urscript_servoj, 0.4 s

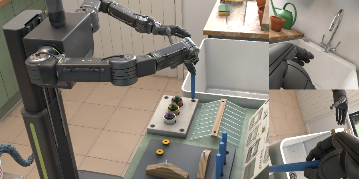R joints 94 4 -99 64 128 -49 -77, 550 152 179, 30 20 -93, -45 89 5, 9, tips 12 28 105, 21 51 105, 5 49 105, -8 35 48, -19 35 43. L joints 95 112 -115 131 -9 -19 158, 447 396 206, 70 -58 -43, -68 -73 -12, 81, tips 13 10 103, 18 -89 104, 3 -90 105, -11 -90 102, -24 -88 86. Torso joints 719. Base. Camera 820 -1308 1043, -29 79 -53, 95 29 -8
servoj([1.6372, 0.0639, -1.7331, 1.1158, 2.2336, -0.8487, -1.3456]) # right
rq_move(226) # right
set_thumb([0.012, 0.028, 0.105]) # right
set_index([0.021, 0.051, 0.105]) # right
set_middle([0.005, 0.049, 0.105]) # right
set_ring([-0.008, 0.035, 0.048]) # right
set_little([-0.019, 0.035, 0.043]) # right
servoj([1.6523, 1.9502, -2.0056, 2.2797, -0.1596, -0.3346, 2.7510]) # left
rq_move(0) # left
set_thumb([0.013, 0.010, 0.103]) # left
set_index([0.018, -0.089, 0.104]) # left
set_middle([0.003, -0.090, 0.105]) # left
set_ring([-0.011, -0.090, 0.102]) # left
set_little([-0.024, -0.088, 0.086]) # left
set_torso([0.719])
set_base([0.000, 0.000, 0.0000])

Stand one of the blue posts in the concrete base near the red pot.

servoj([1.6221, 0.0750, -1.7373, 1.1340, 2.2208, -0.8274, -1.3494]) # right
rq_move(255) # right
set_thumb([0.014, 0.035, 0.102]) # right
set_index([0.019, 0.045, 0.103]) # right
set_middle([0.005, 0.047, 0.105]) # right
set_little([-0.018, 0.034, 0.044]) # right
